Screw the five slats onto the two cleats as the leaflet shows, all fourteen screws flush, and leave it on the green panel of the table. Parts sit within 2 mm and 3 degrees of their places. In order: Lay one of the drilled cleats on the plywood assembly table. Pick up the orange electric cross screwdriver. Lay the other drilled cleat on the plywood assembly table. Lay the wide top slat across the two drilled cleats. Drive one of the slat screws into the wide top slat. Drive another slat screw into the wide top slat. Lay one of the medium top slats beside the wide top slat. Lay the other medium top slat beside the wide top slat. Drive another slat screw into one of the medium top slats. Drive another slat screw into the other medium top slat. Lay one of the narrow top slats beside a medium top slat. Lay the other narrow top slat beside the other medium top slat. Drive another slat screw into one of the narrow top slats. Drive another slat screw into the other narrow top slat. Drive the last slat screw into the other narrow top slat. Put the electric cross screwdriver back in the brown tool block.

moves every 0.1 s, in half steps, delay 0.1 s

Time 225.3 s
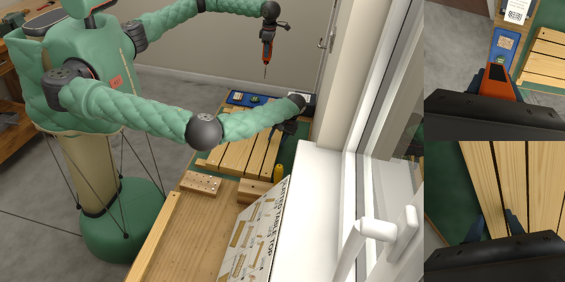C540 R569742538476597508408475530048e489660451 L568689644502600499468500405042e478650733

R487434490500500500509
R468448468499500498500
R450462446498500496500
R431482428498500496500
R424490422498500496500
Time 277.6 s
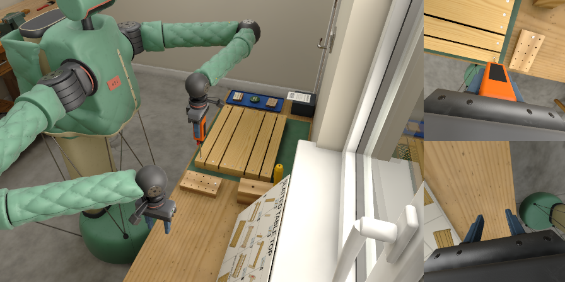C540 R457724407500600500405500531048e336656373 L486710511502600499469500405042e538652626

L499514503
L499516503
hold
hold
hold
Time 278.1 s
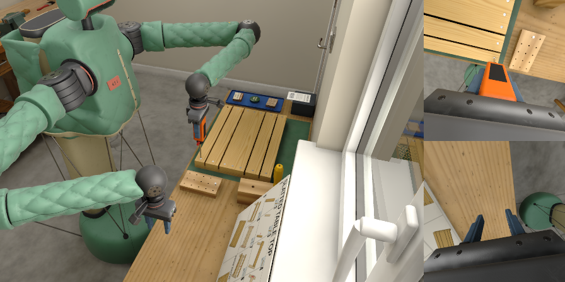C540 R457724407500600500405500531048e336656373 L486711511502600499469500405042e538652626

L499516503
hold
hold
hold
L499516503
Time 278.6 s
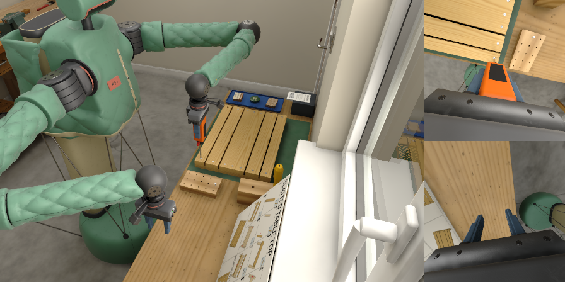C540 R457724407500600500405500531048e336656373 L486711511502600499469500405042e538652625

hold
hold
L497500503
L497484503
L499466503
